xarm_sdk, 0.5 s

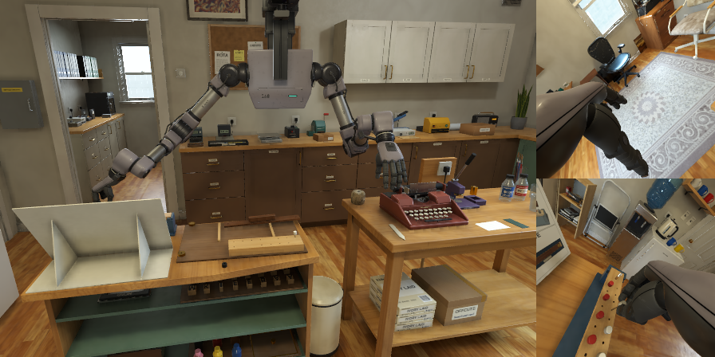R 355 -720 978, 0 0 -100, -1 -100 0, 3, tips 15 38 125, 21 58 125, 5 54 125, -12 43 56, -28 40 51. L 488 350 1125, 0 0 -100, -100 0 0, 96, tips 15 12 123, 26 -105 124, 5 -106 125, -16 -106 122, -40 -102 103. Base. Camera 1573 -69 1478, -95 1 -30, 1 100 -1
right.set_servo_cartesian([355.1, -720.3, 978.0, -179.9, 0.1, -0.4])
right.set_gripper_position(25)
right.move_thumb(15.3, 38.0, 124.6)
right.move_index(21.4, 57.9, 124.9)
right.move_middle(5.0, 53.6, 125.3)
right.move_ring(-11.8, 42.9, 55.6)
right.move_little(-27.7, 40.0, 51.1)
left.set_servo_cartesian([488.0, 350.1, 1125.4, -179.9, -0.1, -90.0])
left.set_gripper_position(850)
left.move_thumb(15.0, 12.0, 123.1)
left.move_index(25.9, -105.4, 124.4)
left.move_middle(5.0, -106.2, 125.3)
left.move_ring(-16.1, -106.4, 121.7)
left.move_little(-39.7, -102.0, 103.2)
base.move(0.0, 0.0, 0.0)

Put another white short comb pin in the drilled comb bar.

right.set_servo_cartesian([357.6, -719.7, 944.9, -180.3, 1.9, -0.4])
right.set_gripper_position(0)
right.move_thumb(15.3, 38.5, 124.6)
right.move_index(21.4, 57.1, 124.4)
right.move_middle(5.0, 53.7, 125.4)
right.move_ring(-11.6, 42.1, 56.4)
right.move_little(-27.4, 39.7, 51.2)
left.set_servo_cartesian([488.1, 350.3, 1125.5, -179.9, -0.1, -90.0])
left.move_thumb(15.0, 11.9, 123.1)
base.move(-0.2, 0.0, 0.0)
